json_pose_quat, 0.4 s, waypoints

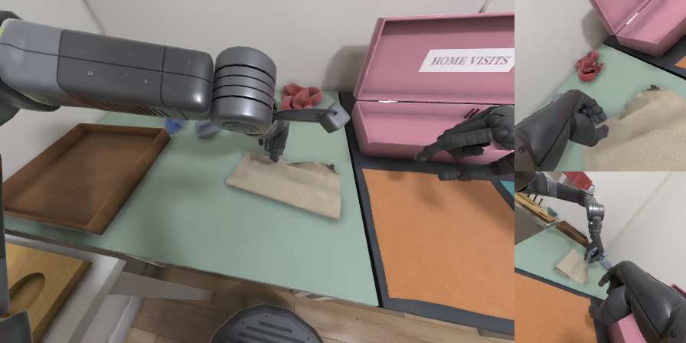R 497 -230 873, 13 48 -87, 22 84 50, 25, tips 15 19 124, 15 75 125, 6 43 74, -10 40 66, -22 39 59. L 539 45 823, 0 0 -100, -99 13 0, 10, tips 15 -35 124, 21 -59 125, 4 -60 125, -13 -61 122, -28 -63 109. Base. Head 12 32. Camera 261 16 1116, 59 17 -79, 19 -98 -7
{"right": {"position": [0.497, -0.230, 0.873], "rotation": [0.033, 0.126, 0.958, 0.255], "gripper": 0.025, "thumb": [0.015, 0.019, 0.124], "index": [0.015, 0.075, 0.125], "middle": [0.006, 0.043, 0.074], "ring": [-0.010, 0.040, 0.066], "little": [-0.022, 0.039, 0.059]}, "left": {"position": [0.539, 0.045, 0.823], "rotation": [0.001, -0.661, 0.751, -0.001], "gripper": 0.010, "thumb": [0.015, -0.035, 0.124], "index": [0.021, -0.059, 0.125], "middle": [0.004, -0.060, 0.125], "ring": [-0.013, -0.061, 0.122], "little": [-0.028, -0.063, 0.109]}, "base": [0.000, 0.000, 0.000], "head": [0.202, 0.550]}

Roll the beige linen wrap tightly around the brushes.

{"right": {"position": [0.497, -0.230, 0.872], "little": [-0.021, 0.039, 0.059]}, "left": {"position": [0.539, 0.076, 0.824], "rotation": [0.001, -0.661, 0.751, 0.000], "gripper": 0.012, "thumb": [0.015, -0.034, 0.125], "index": [0.021, -0.060, 0.126], "little": [-0.027, -0.062, 0.109]}}
